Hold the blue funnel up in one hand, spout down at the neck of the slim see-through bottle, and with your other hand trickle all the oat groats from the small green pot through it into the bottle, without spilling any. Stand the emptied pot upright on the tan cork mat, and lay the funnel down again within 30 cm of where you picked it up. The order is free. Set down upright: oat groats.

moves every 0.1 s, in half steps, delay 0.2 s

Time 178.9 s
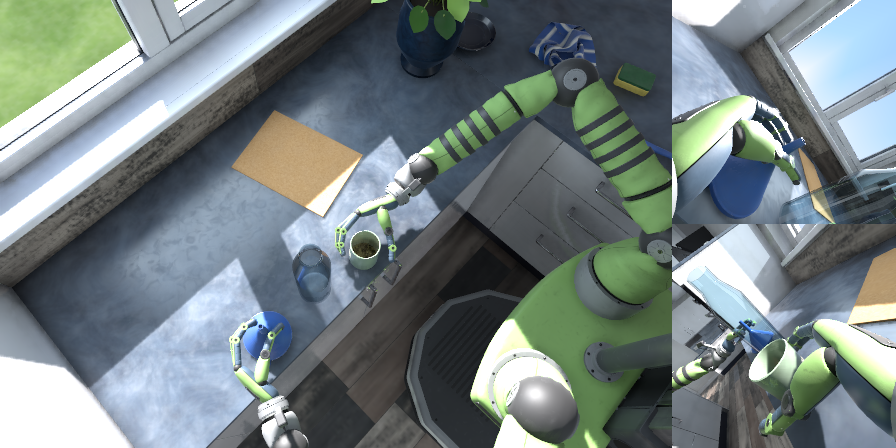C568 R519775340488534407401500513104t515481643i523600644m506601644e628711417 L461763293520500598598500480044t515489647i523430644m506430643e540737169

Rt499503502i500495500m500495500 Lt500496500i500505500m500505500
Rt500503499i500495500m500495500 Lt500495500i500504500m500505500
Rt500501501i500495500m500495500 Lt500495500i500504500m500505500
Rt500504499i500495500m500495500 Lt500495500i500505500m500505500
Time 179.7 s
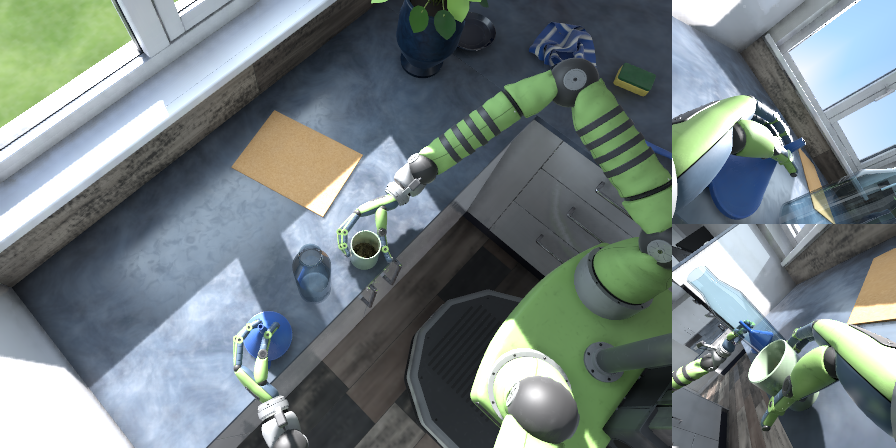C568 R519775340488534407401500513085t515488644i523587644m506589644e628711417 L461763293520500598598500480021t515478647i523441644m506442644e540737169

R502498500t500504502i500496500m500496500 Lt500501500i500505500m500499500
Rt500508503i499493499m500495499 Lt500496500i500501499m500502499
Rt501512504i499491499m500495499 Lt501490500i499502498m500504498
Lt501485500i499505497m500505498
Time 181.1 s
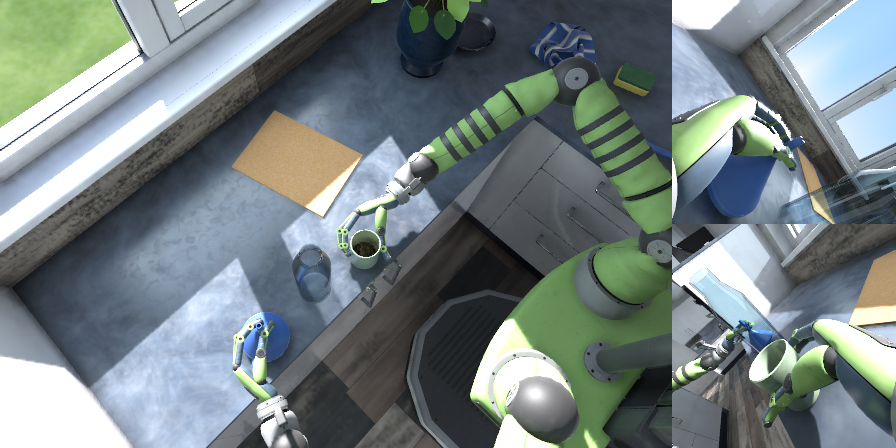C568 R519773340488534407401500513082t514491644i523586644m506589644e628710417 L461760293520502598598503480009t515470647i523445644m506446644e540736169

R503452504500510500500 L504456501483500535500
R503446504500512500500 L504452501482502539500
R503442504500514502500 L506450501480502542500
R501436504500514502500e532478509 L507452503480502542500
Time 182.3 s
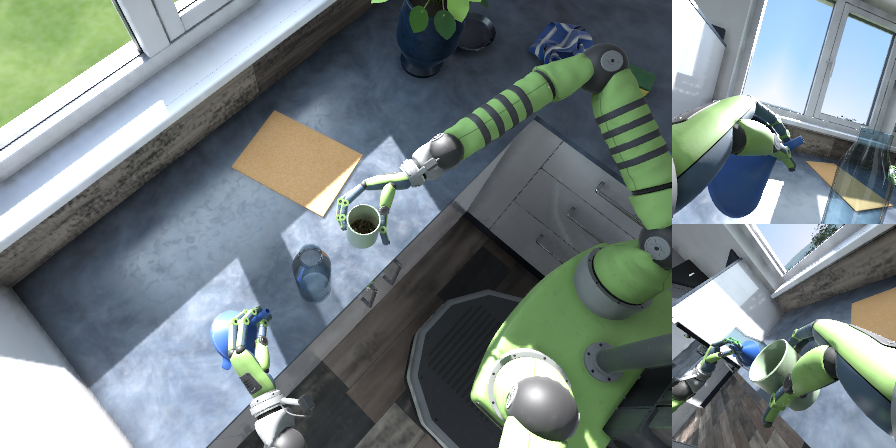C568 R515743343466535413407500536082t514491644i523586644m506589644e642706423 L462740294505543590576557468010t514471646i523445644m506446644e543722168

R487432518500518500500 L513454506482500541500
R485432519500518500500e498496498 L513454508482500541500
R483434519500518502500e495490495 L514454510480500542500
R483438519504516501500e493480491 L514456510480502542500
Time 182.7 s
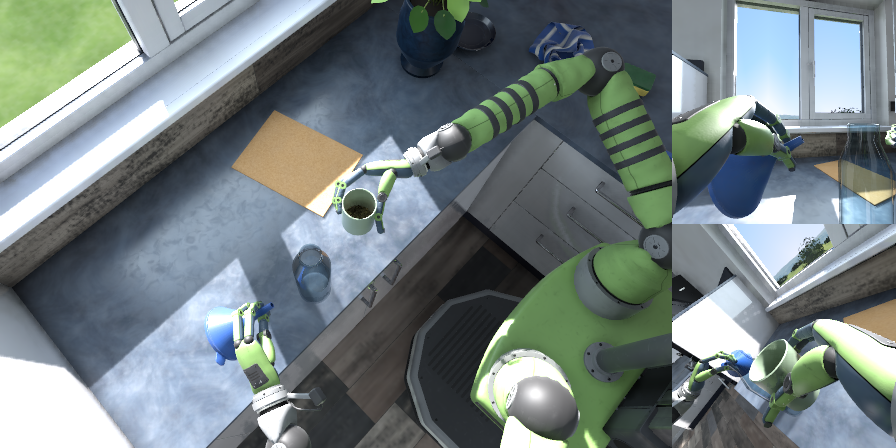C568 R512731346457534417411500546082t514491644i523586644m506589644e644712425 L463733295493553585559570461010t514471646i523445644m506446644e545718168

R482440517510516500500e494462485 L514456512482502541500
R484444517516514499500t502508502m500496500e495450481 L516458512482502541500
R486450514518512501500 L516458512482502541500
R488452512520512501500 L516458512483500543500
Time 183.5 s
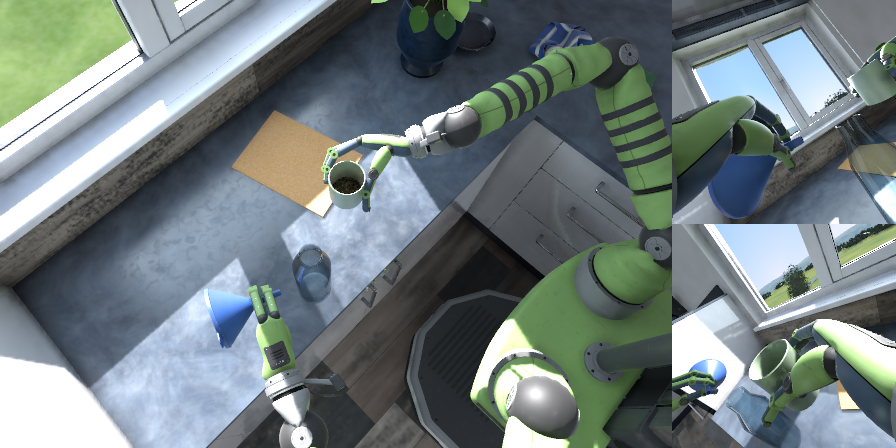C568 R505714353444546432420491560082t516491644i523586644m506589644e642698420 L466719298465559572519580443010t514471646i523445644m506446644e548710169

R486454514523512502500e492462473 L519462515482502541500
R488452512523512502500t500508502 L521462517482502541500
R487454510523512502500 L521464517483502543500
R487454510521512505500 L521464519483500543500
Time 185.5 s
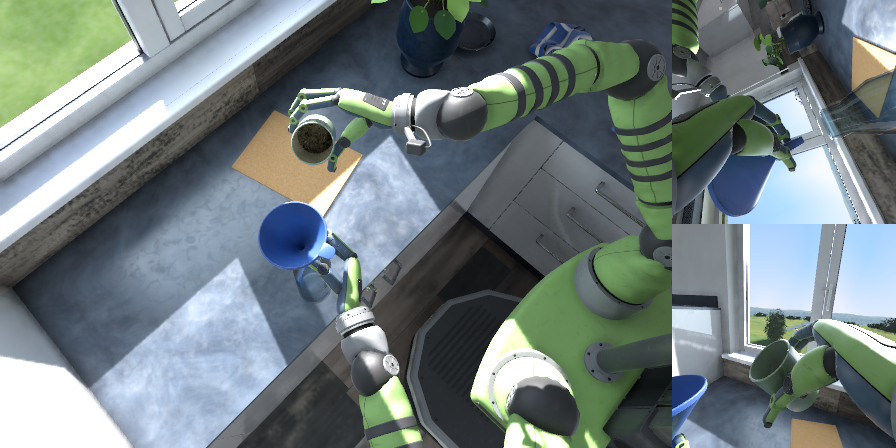C568 R489678356433572483432449553082t514490644i523585644m506589644e631672393 L482704317415508552448511415010t514471646i523445644m506446644e548693177

R503488481508500501500 L517524516494500513500
R502492488 L512516510
L509508505
hold
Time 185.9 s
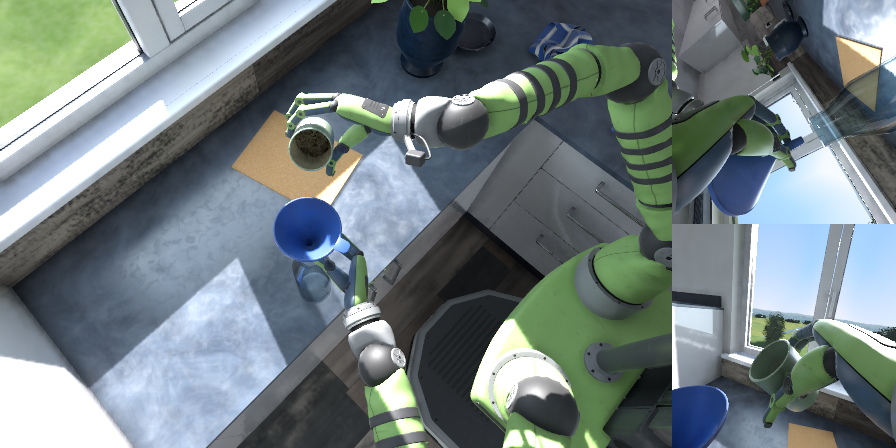C568 R489676353433573487432446550082t514490644i523585644m506589644e629670390 L485708320415500552448500415010t514471646i523445644m506446644e546691179

hold
hold
hold
R505494495508500501500t502507502 L502500500
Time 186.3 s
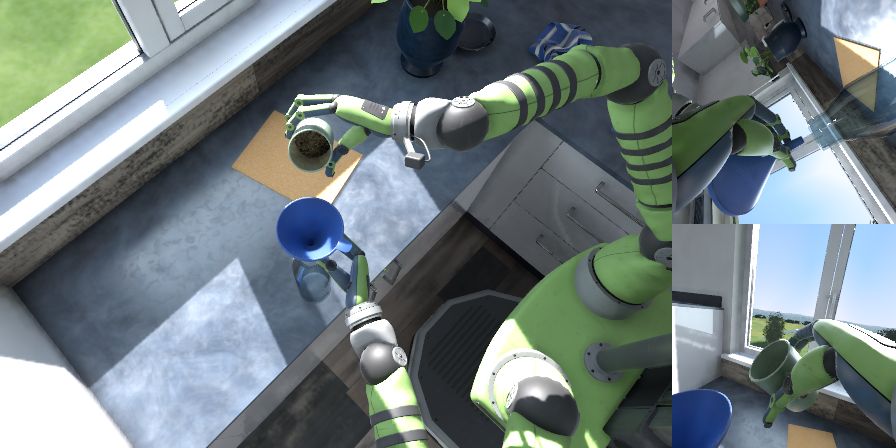C568 R489676353432573488433446550082t514490644i523585644m506589644e629670389 L485709320415500552448500415010t514470646i523445644m506446644e545691179

R504492489516500499500 L502502500
R505492481524500498500 L502506500
R502494477528500498500 L502506498500500498500
R504494471534500499500e485492472 L502508498
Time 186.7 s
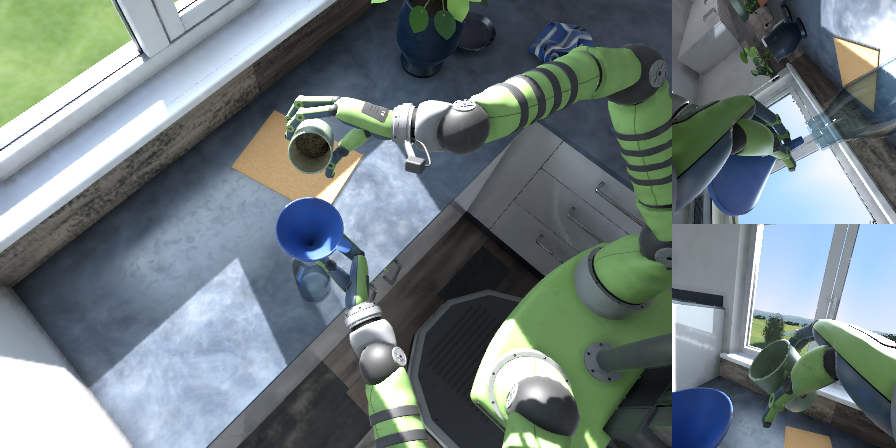C568 R489676352433574492432443547082t516490644i523585644m506588644e629669388 L485709320415500552448500415010t514470646i523445644m506446644e545692179

R503498465538500498500 L502506498
R504500459542500497500t499507502 L502508500
R504502459544500497500 L502506500
R504504461544500499500 L502506500
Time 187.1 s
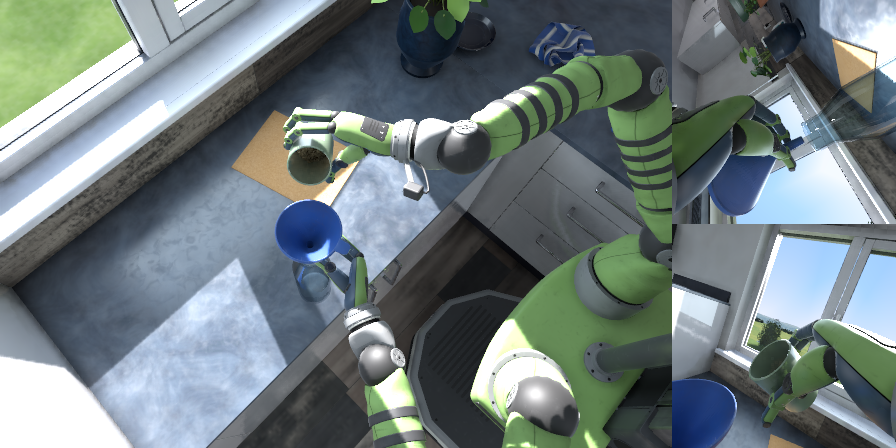C568 R488676348434575507431436535082t516490644i523585644m506588644e627667383 L485711320415501552448500415010t514470646i523445644m506446644e545692179

R502508463544500499500 L502506500500500498500
R502508463544500499500 L502506502
R503508465544500497500 L504506501
R503506467542500497500 L504506499
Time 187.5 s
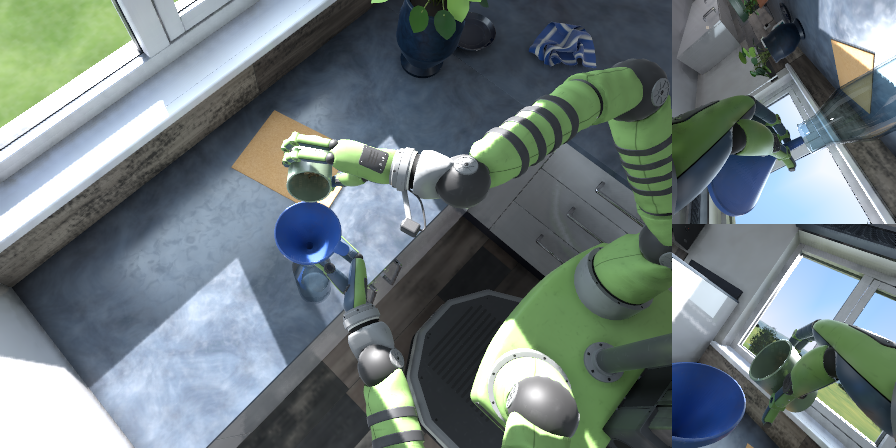C568 R488677342435571527430430516081t515490644i523585644m506588644e624665377 L484712320415501552448501415010t514470646i523445644m506446644e544693179

R504504471540500498500 L504504499
R502502477534500499500 L504504499
R503502481530500499500 L504504501
R504500487524500498500e488504488 L504504501
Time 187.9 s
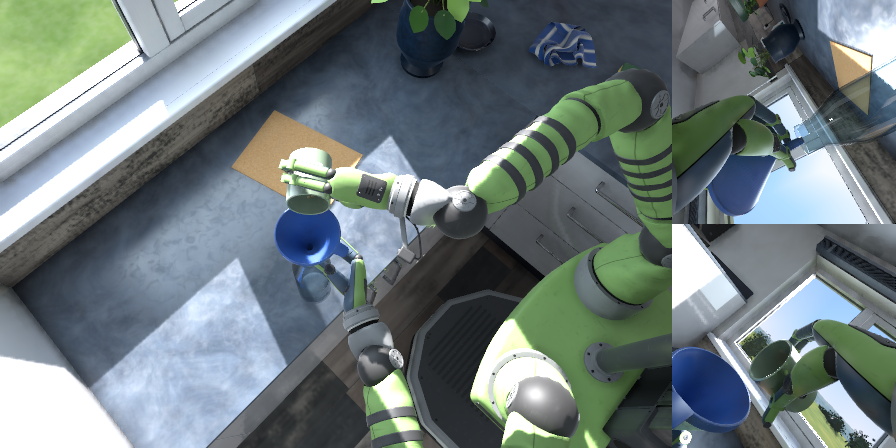C568 R488678337436563544429430498081t515490644i523585644m506588644e622664370 L484714320415502552448501415010t514470646i523445644m506446644e544694179

R505500493518500499500e491504493 L504504501
R504498515512500500500
R505498530
R503498493 L502498500
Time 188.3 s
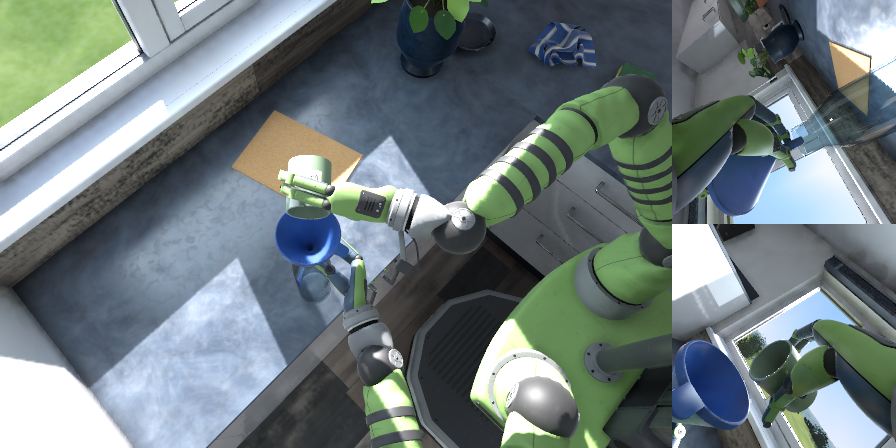C568 R488678336437557552428431489081t515490644i523585644m506588644e620664368 L484715320415502552448501415010t514470646i523445644m506446644e543694179

R502498449
R504496471 L502498498
R506496527
R506496523 Lm500506496
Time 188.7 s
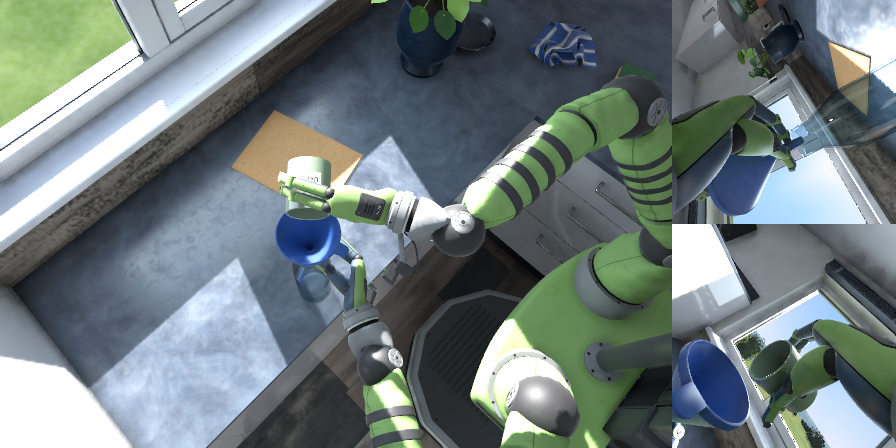C568 R488678333437556553428431487081t515490644i523585644m506588644e620664367 L484715320415502552448501415010t514470646i523445644m506446644e543695179

R504498473500500500500
R502498477e488506490
R504498526502500500500e507504519
R503496522
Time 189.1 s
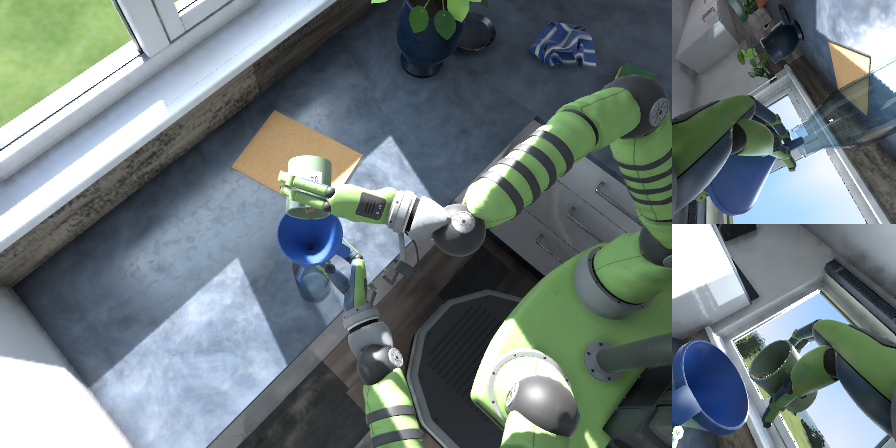C568 R488678333437556553428431487081t515490644i523585644m506588644e620663366 L484715320415502552448501415010t514471646i523445644m506446644e543695179

R504496473
R504496477
R506496525502500500500
R505498521
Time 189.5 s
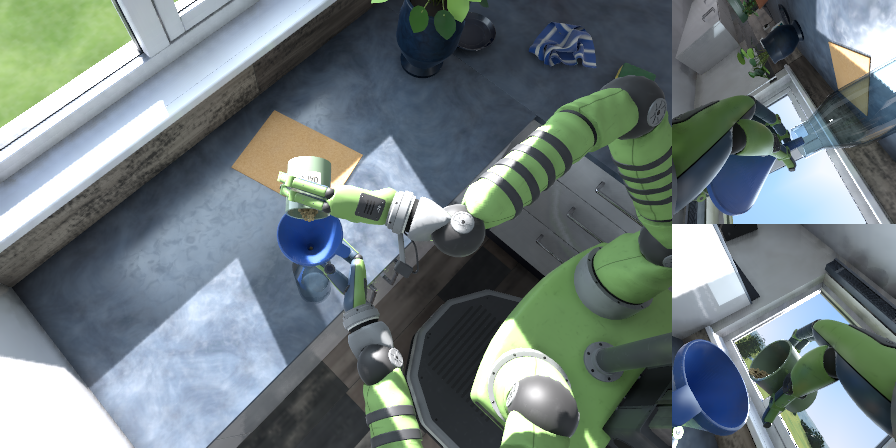C568 R488678333437556554428432487081t515490644i523585644m506588644e620664367 L484715320415502552448501415010t514471646i523445644m506446644e543695179

R502498473
R502498477e489504492
R506496525e507502519
R505496521
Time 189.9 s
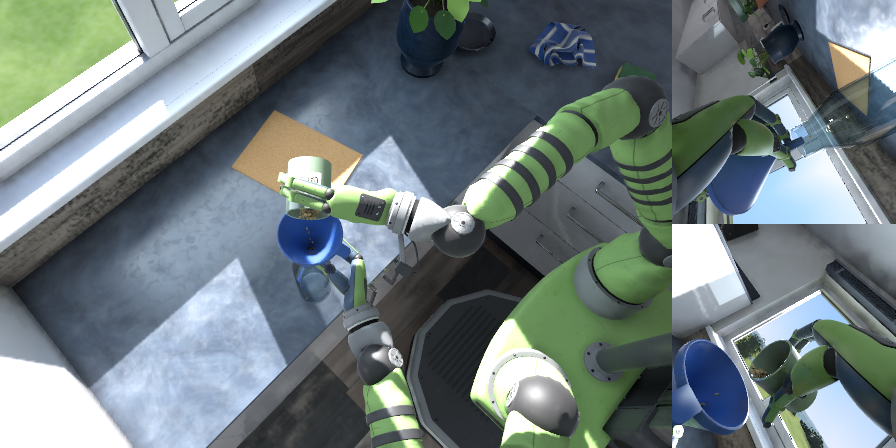C568 R488678333437556554428432486081t515490644i523585644m506588644e620663366 L484715320415502552448501415010t514471646i523445644m506446644e543695179

R504498473502500500500
R502496477
R506496525
R505496521
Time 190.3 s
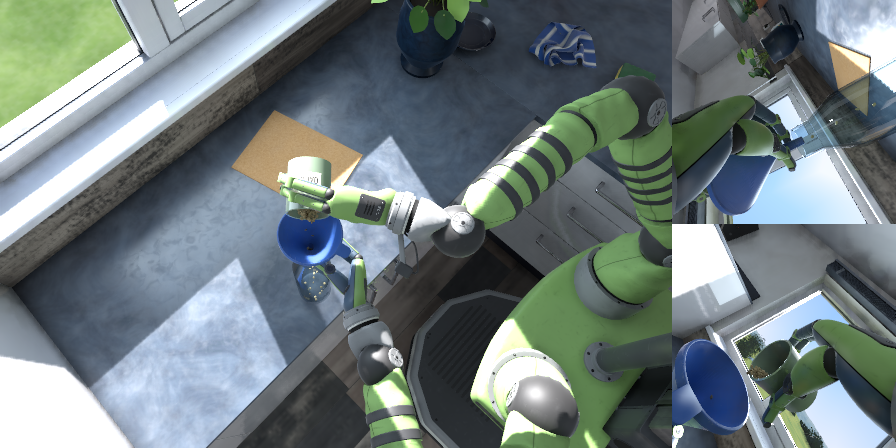C568 R488678333437556554428432486081t515490644i523585644m506588644e620664366 L484715320415502552448501415010t514471646i523445644m506446643e543695179

R504498475500500502500
R502498477e489506492
R504498526
R505496521
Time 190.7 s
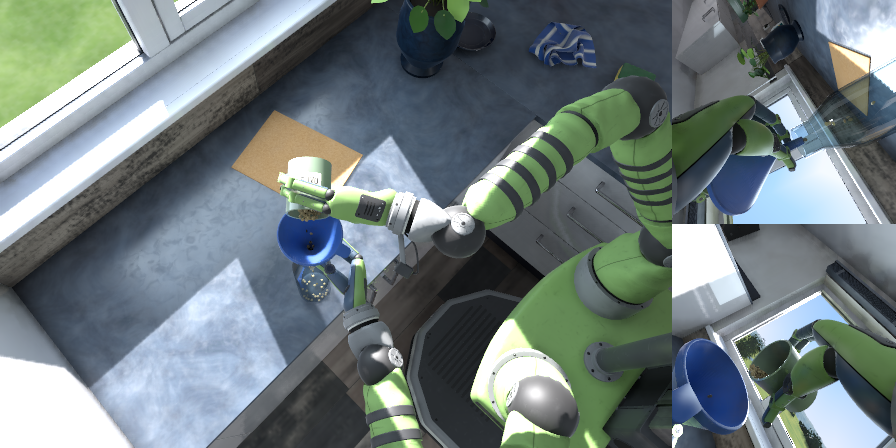C568 R488678333437555555428432485081t515490644i523585644m506588644e620663366 L484715320415502552448501415010t514471646i523445644m506446643e543695179

R504496473
R504496477502498500500 Lm500505498
R506498525502500500500
R505498521
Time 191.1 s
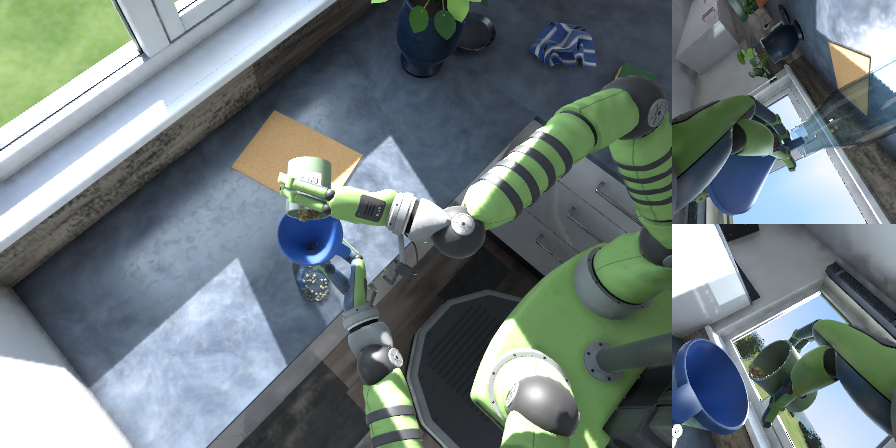C568 R488678333437555555428432485081t515490644i523585644m506588644e620664366 L484715320415502552448501415010t514471646i523445644m506446644e543695179

R502498473e483506484
R502496477e487506492
R504496526502500500500
R505496521
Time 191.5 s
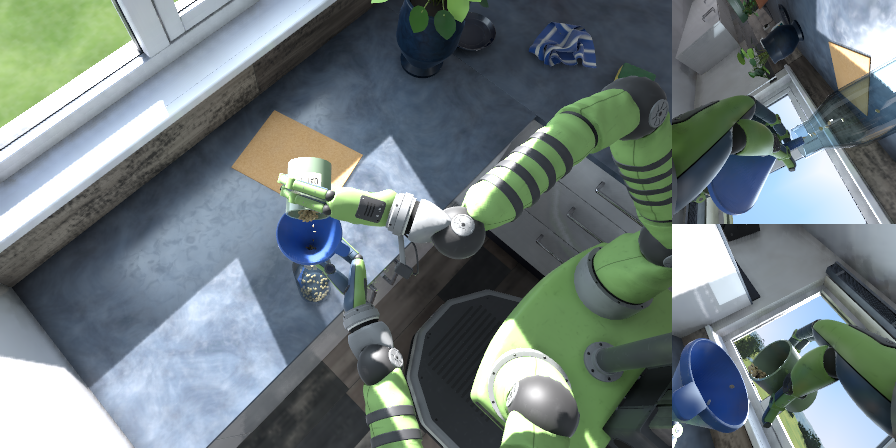C568 R488678333437555555428432485081t515490644i523585644m506588644e620663366 L484715320415502552448501415010t514470646i523445644m506446644e543695179

R504498473
R504498477
R506498527
R505496521
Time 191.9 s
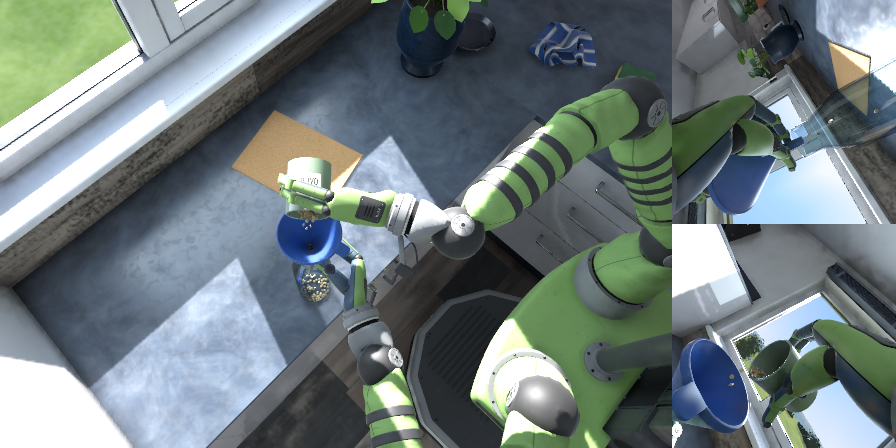C568 R488678333437554555428432485081t515490644i523585644m506588644e620664366 L484715320415502552448501415010t514470646i523445644m506446644e543695179

R502496473502500500500
R502496475e488506490
R506498525
R505498521
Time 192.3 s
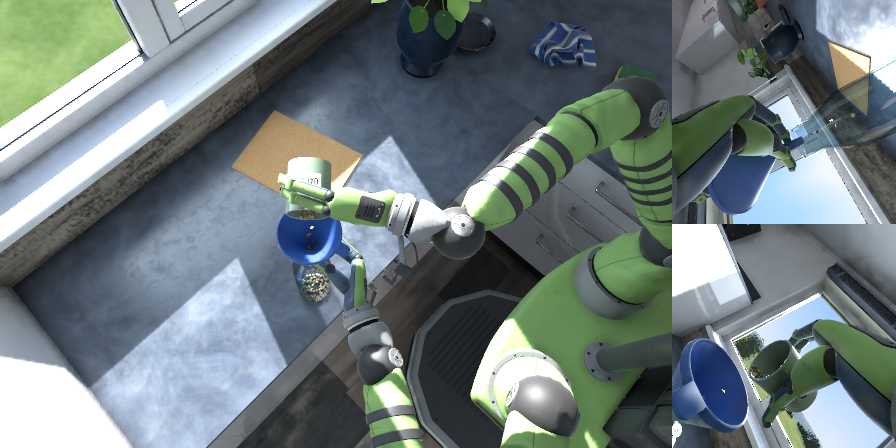C568 R488678333437554556428433484081t515490644i523585644m506588644e620663366 L484715320415502552448501415010t514470646i523445644m506446644e543695179

R504498473
R502496477
R506496525502500502500
R505496521
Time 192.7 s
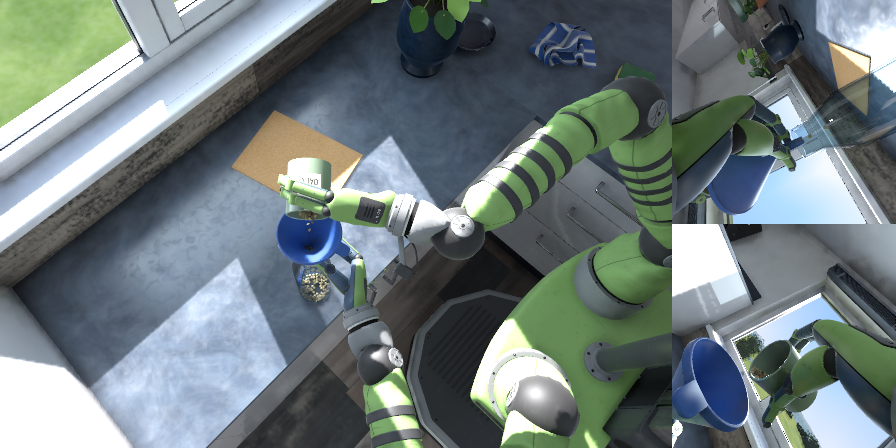C568 R488678333437554556428433484081t515490644i523585644m506588644e620664366 L484715320415502552448501415010t514470646i523445644m506446644e543695179

R504498473e483506484
R502498477
R504498526
R505496521
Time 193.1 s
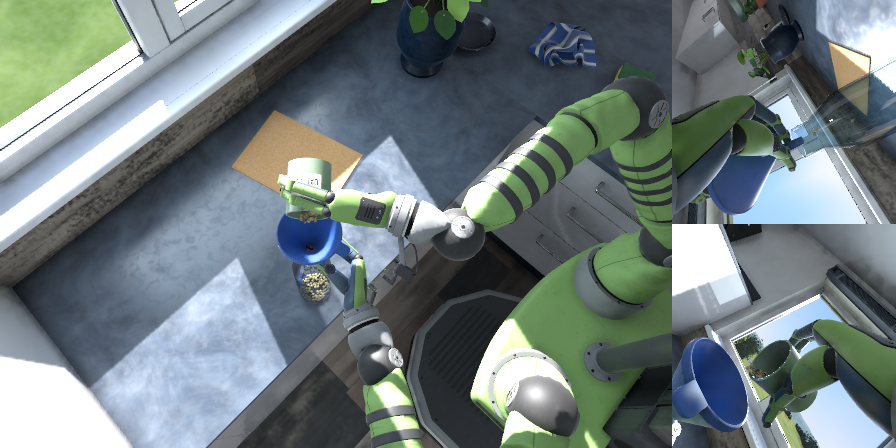C568 R488678333437553556428432483081t515490644i523585644m506588644e620663366 L484715320415502552448501415010t514470646i523445644m506446644e543695179

R504496473
R504496477502500500500
R506498525
R505498519e502504512
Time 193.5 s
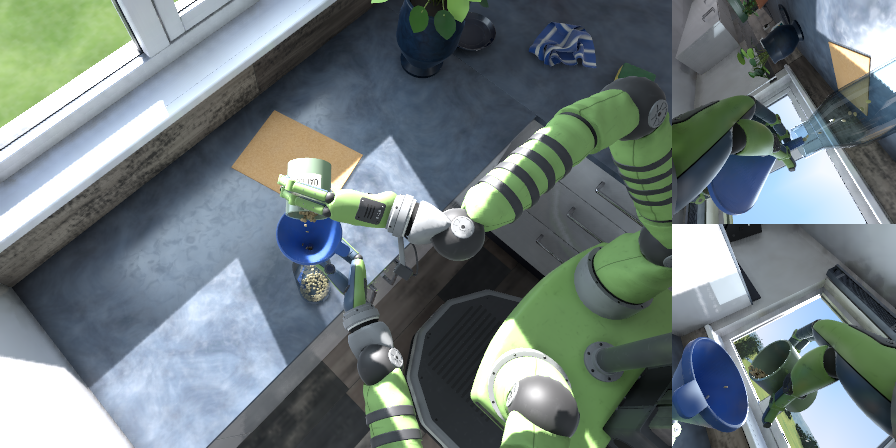C568 R488678333437553556428432483081t515490644i523585644m506588644e620663366 L484715320415502552448501415010t514470646i523445644m506446644e543694179

R502496473
R503496479
R505496532502500500500
R507498543
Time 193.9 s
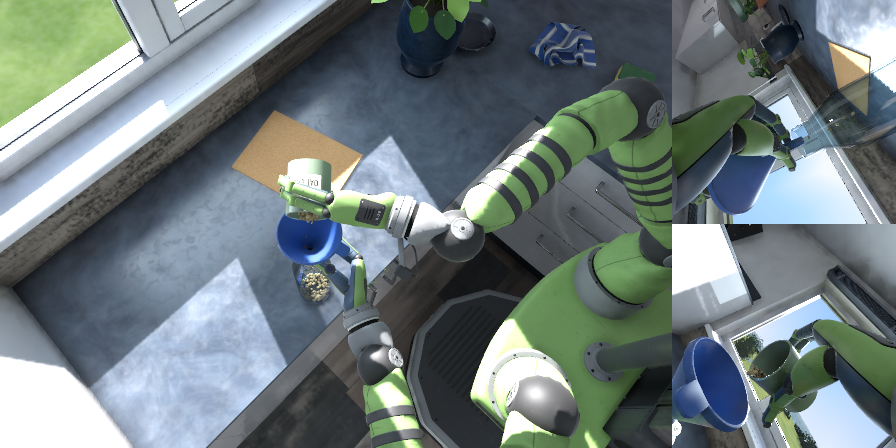C568 R488678333437553557428433483081t515490644i523585644m506588644e619664366 L484715320415502552448501415010t514470646i523445644m506446644e543695179

R505498503
R504498471
hold
hold
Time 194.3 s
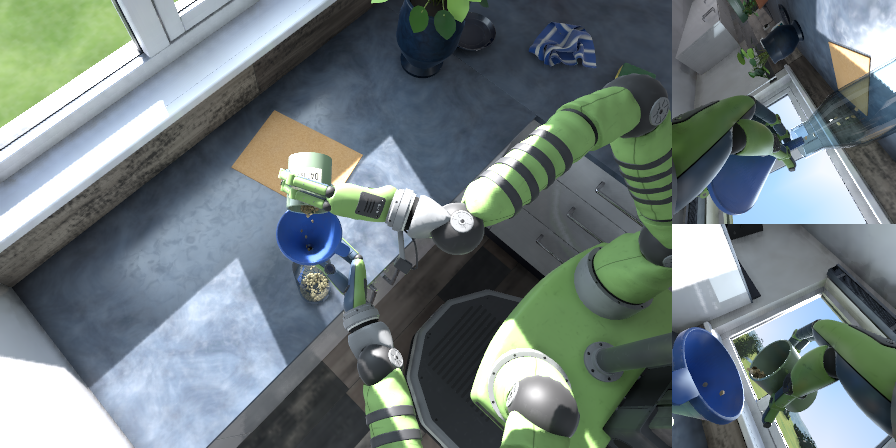C568 R488678336437553557428433483081t515490644i523585644m506588644e621663367 L484715320415502552448501415010t514470646i523445644m506446644e543694179

R504496501
hold
hold
hold
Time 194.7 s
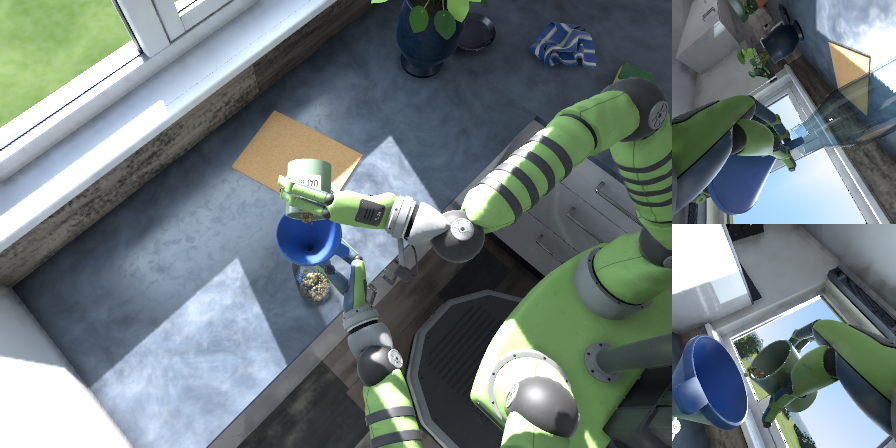C568 R488678335437553558428433483081t515490644i523585644m506588644e620663365 L484715320415502552448501415010t514470646i523445644m506446644e543695179

hold
hold
hold
hold
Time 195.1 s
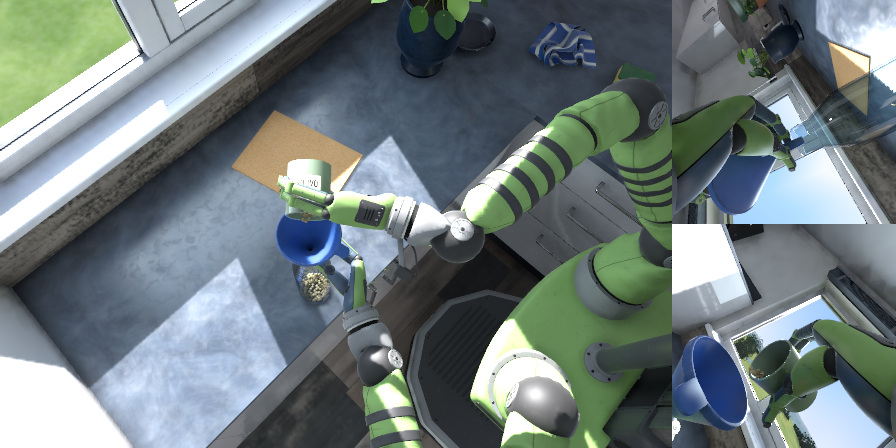C568 R488678335437553558428433483081t515490644i523585644m506588644e620663365 L484715320415502552448501415010t514470646i523445644m506446644e543695179

hold
R505498521
R505498534
R504496497
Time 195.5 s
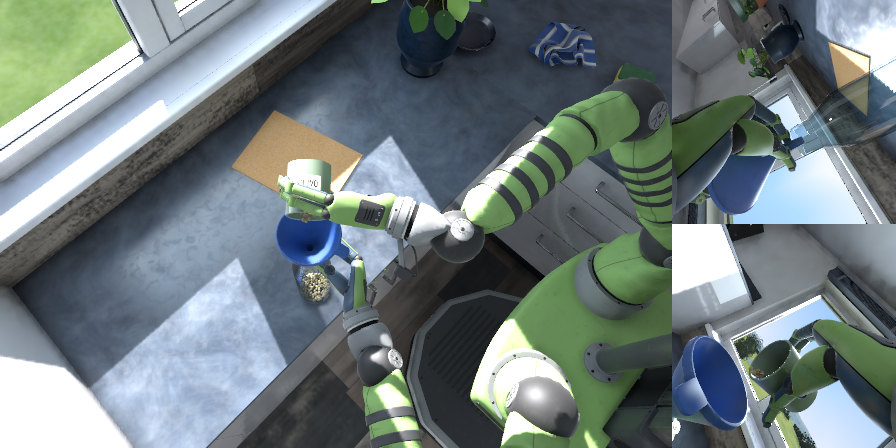C568 R488678335437553558428433483081t515490644i523585644m506588644e620663365 L484715320415502552448501415010t514470646i523445644m506446644e543695179

R502496449e478508473
R503496469502498500500
R506498527
R506498523
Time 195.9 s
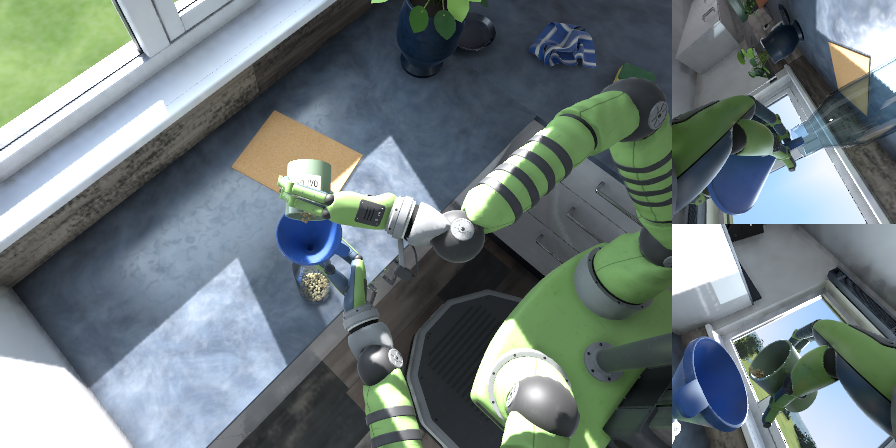C568 R488678332437553557428433482081t515490644i523585644m506588644e619663365 L484715320415502552448501415010t514470646i523445644m506446644e543695179

R502498473
R502498477
R504496528
R505496521502502502500e502502512
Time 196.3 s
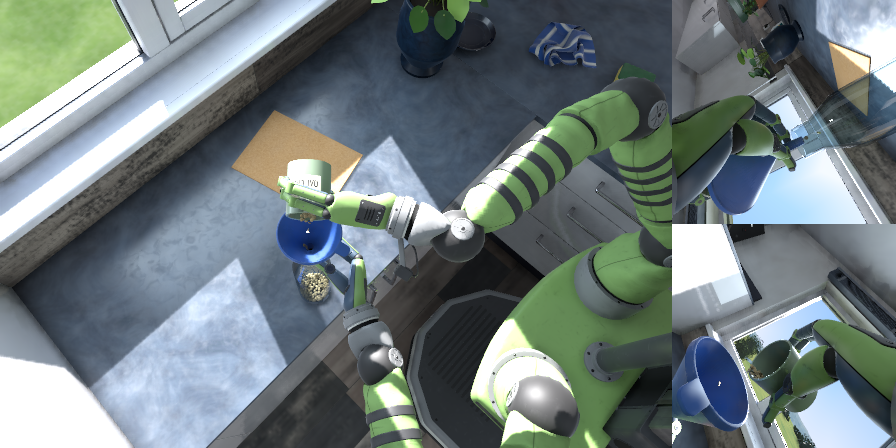C568 R488678333437552557428433482081t515490644i523585644m506588644e620663365 L484715320415502552448501415010t514470646i523445644m506446644e543694179

R504496473
R502498477
R506498525
R505498521
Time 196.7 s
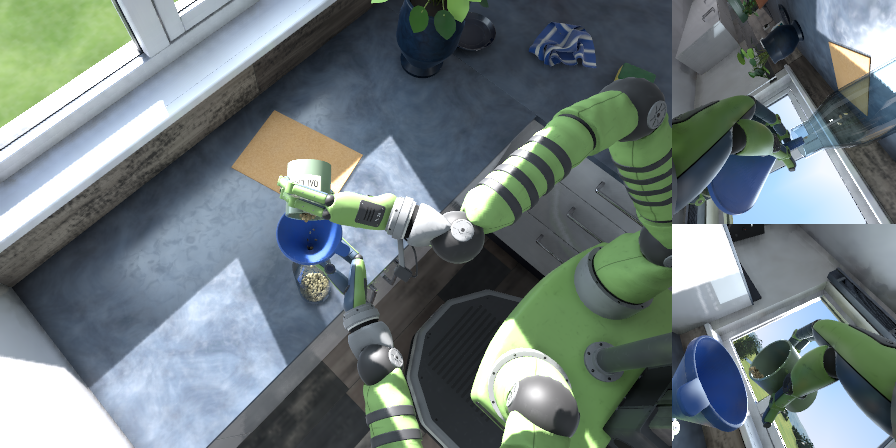C568 R488678333437551558428433481081t515490644i523585644m506588644e619664365 L484715320415502552448501415010t514470646i523445644m506446644e543694179

R504498471
R503496479
R506498527502500500500e509502519
R505498521
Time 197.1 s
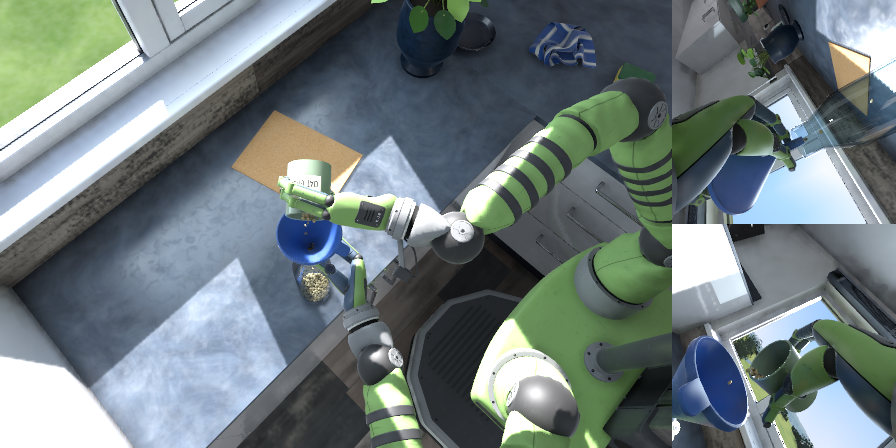C568 R488678333437551558428433481081t515490644i523585644m506588644e619663365 L484715320415502552448501415010t514470646i523445644m506446644e543694179

R504498473
R502496477
R504496528502500500500
R505498521
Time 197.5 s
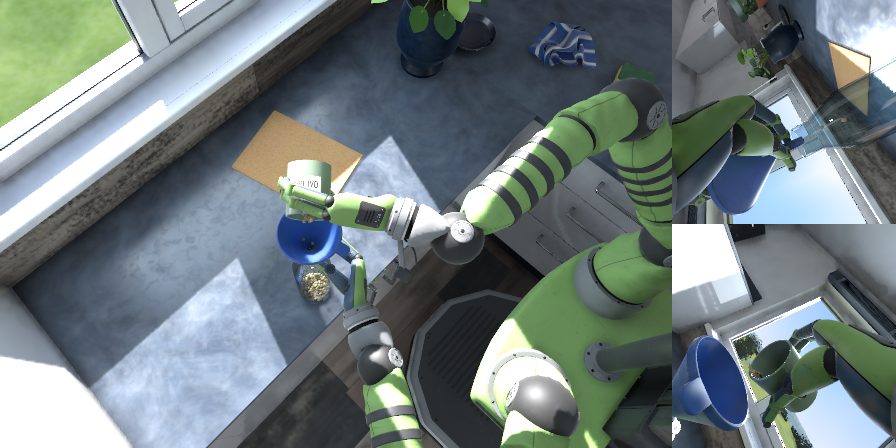C568 R488678333437551559428433481081t515490644i523585644m506588644e619664365 L484715320415502552448501415010t514470646i523445644m506446644e543695179

R504498473
R502498477
R504496528e507502519
R505496521e502504514
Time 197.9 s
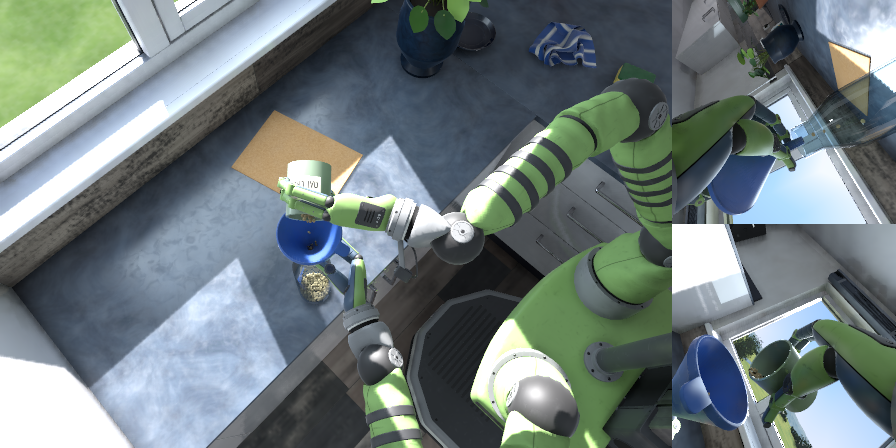C568 R488678333437551559428434480081t515490644i523585644m506588644e619663365 L484715320415502552448501415010t514470646i523445644m506446644e543695179

R504496473502500500500
R504496477
R506498525
R505498521
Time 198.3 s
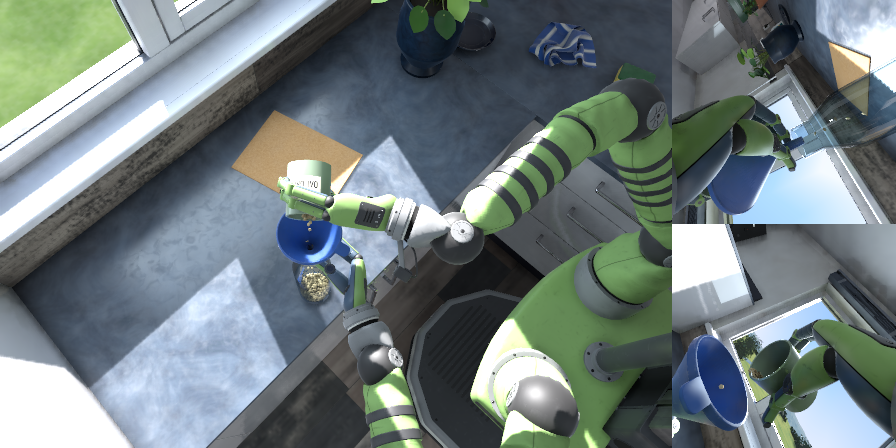C568 R488678333437551559428434480081t515490644i523585644m506588644e619664365 L484715320415502552448501415010t514470646i523445644m506446644e543695179

R502498473
R503496479
R504498528e507502519 Lt502492500m500506497
R505498521e502502514
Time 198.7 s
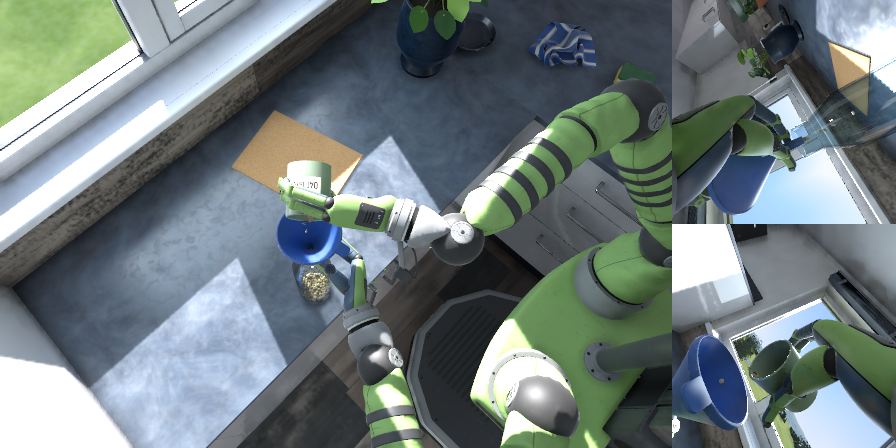C568 R488678332437550559428434480081t515490644i523585644m506588644e619663364 L484715320415502552448501415010t514470646i523445644m506446644e543695179

R504498473e483506484
R502496477502500502500
R505496530
R507498543
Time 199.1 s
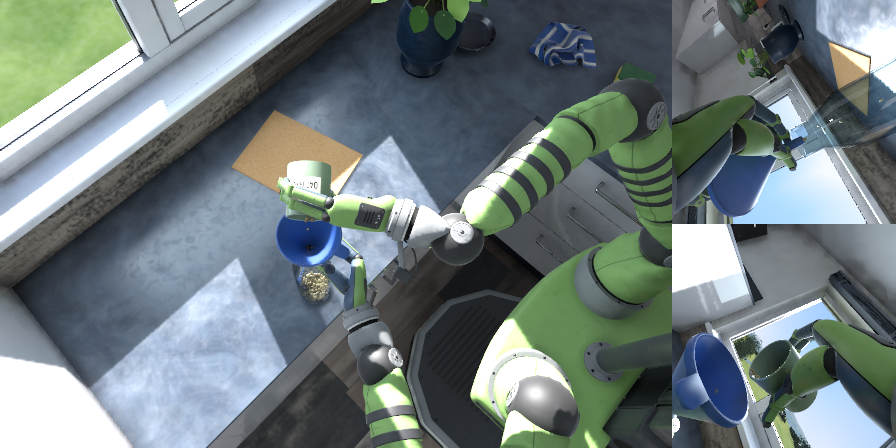C568 R488678332437550559428434480081t515490644i523585644m506588644e619664365 L484715320415502552448501415010t516470647i523445644m506446644e543694179

R505498505
R504496473
hold
hold
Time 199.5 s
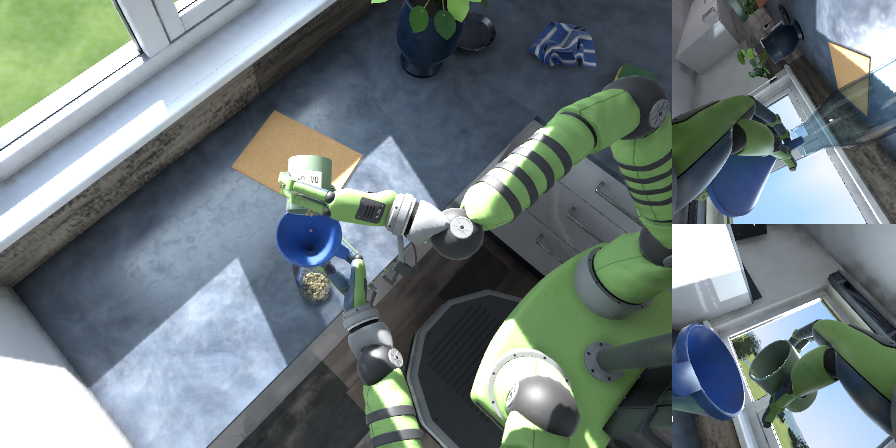C568 R488678336437550560428434479081t515490644i523585644m506588644e620663366 L484715320415502552448501415010t516470647i523445644m506446644e543694179

Lt499492500
hold
hold
hold
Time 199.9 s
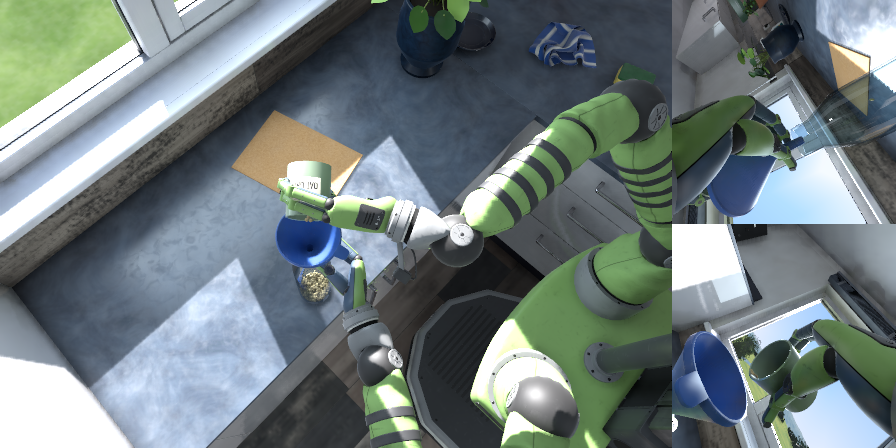C568 R488678334437549560428434479081t515490644i523585644m506588644e619663365 L484715320415502552448501415009t515470647i523445644m506446644e543694179

hold
R505498521502500500500
R505498532
R503498495502500500500
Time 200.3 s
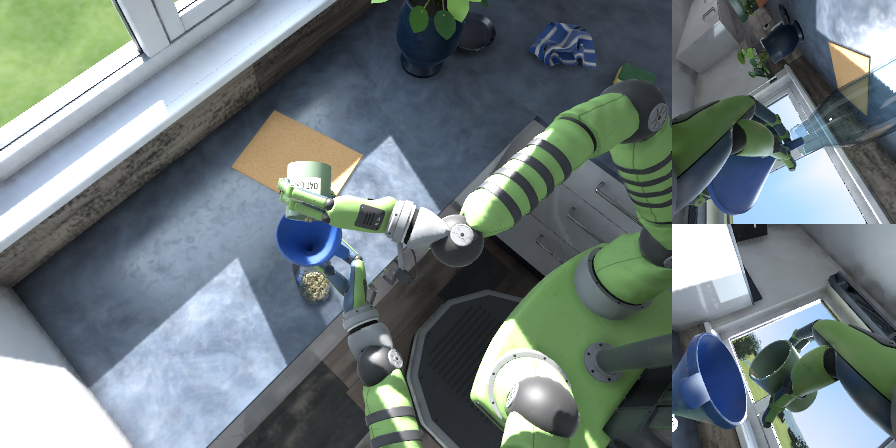C568 R488678334437549560428434479081t515490644i523585644m506588644e619663365 L484715320415502552448501415009t514470647i523446644m506446644e543694179

R502496449502500500500e477508471
R502498471504500499500
R506496525506500499500
R505498519508500501500
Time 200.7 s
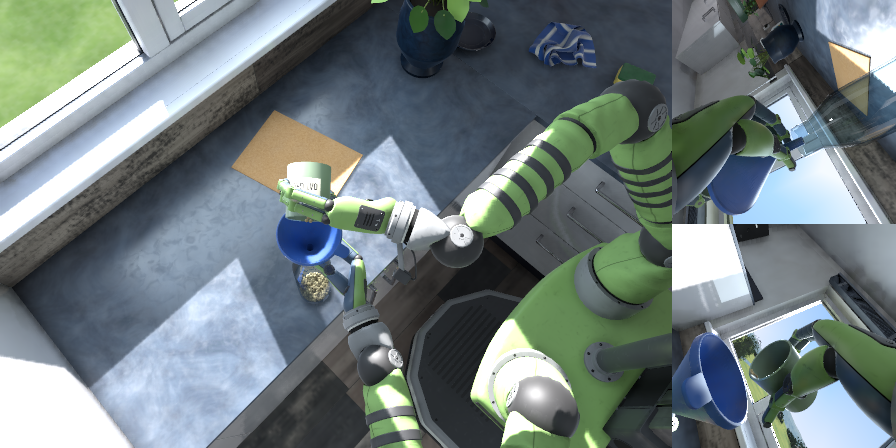C568 R488678332437549561428435478081t515490644i523585644m506588644e619663364 L484715320415502552448501415009t514470647i523446644m506446644e543695179

R503498469508500501500
R502498473510498500500
R505498521510500500500
R504500515512500500500e501502506
